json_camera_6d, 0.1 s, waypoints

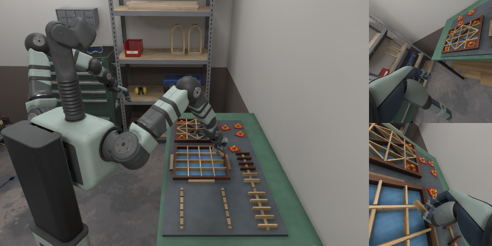R 169 138 1339, -5 83 56, 70 -37 61, 3, tips 13 32 103, 19 48 105, 5 48 104, -9 36 48. L -318 -101 1380, -1 88 48, -49 42 -76, 81, tips 13 10 103, 18 -89 104, 3 -89 105, -11 -90 102. Base. Camera 834, 1 -88 -48
{"right": {"position": [0.169, 0.138, 1.339], "rotation": [-0.712, -0.421, 0.562, 0.700, -0.367, 0.612], "gripper": 0.003, "thumb": [0.013, 0.032, 0.103], "index": [0.019, 0.048, 0.105], "middle": [0.005, 0.048, 0.104], "ring": [-0.009, 0.036, 0.048]}, "left": {"position": [-0.318, -0.101, 1.380], "rotation": [0.871, 0.245, -0.426, -0.492, 0.416, -0.765], "gripper": 0.081, "thumb": [0.013, 0.010, 0.103], "index": [0.018, -0.089, 0.104], "middle": [0.003, -0.089, 0.105], "ring": [-0.011, -0.090, 0.102]}, "base": [0.000, 0.000, 0.000]}

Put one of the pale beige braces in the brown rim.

{"right": {"position": [0.169, 0.141, 1.344], "rotation": [-0.709, -0.424, 0.564, 0.703, -0.365, 0.610], "gripper": 0.000, "thumb": [0.013, 0.035, 0.102], "index": [0.020, 0.046, 0.104], "middle": [0.005, 0.046, 0.104], "ring": [-0.009, 0.036, 0.048]}, "left": {"position": [-0.318, -0.101, 1.379], "rotation": [0.871, 0.245, -0.427, -0.492, 0.417, -0.764], "gripper": 0.081, "thumb": [0.013, 0.010, 0.103], "index": [0.018, -0.089, 0.104], "middle": [0.003, -0.089, 0.105], "ring": [-0.011, -0.090, 0.102]}, "base": [0.000, 0.000, 0.000]}
